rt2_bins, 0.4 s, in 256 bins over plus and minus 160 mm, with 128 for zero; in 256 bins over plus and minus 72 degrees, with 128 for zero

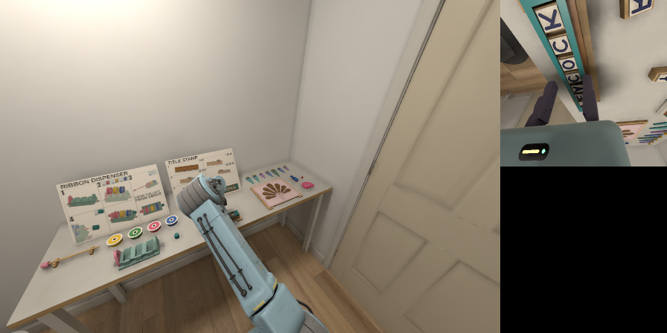R 670 -20 53, 0 0 -100, 100 0 0, 41. Camera 20 142 730, 76 -41 -50, -47 -88 0

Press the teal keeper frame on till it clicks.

0 127 128 126 128 128 128 160
